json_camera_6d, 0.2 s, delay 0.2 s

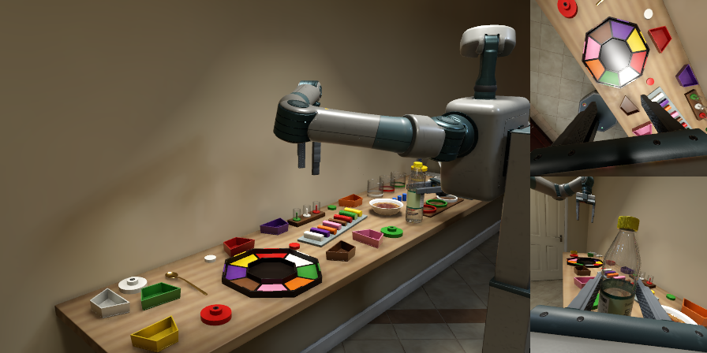R 656 55 2109, -97 9 -25, -26 -24 94, 66. L 148 -29 1637, 1 97 26, -37 -23 90, 95. Base. Camera 764, -1 -97 -26
{"right": {"position": [0.656, 0.055, 2.109], "rotation": [-0.021, -0.967, -0.254, -0.260, -0.240, 0.935], "gripper": 0.066}, "left": {"position": [0.148, -0.029, 1.637], "rotation": [-0.929, 0.105, -0.354, -0.369, -0.233, 0.900], "gripper": 0.095}, "base": [0.000, 0.000, 0.000]}

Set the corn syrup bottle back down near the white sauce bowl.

{"right": {"position": [0.657, 0.065, 2.111], "rotation": [-0.022, -0.967, -0.254, -0.259, -0.240, 0.936], "gripper": 0.062}, "left": {"position": [0.148, -0.030, 1.636], "rotation": [-0.930, 0.104, -0.352, -0.367, -0.233, 0.901], "gripper": 0.095}, "base": [0.000, 0.000, 0.000]}
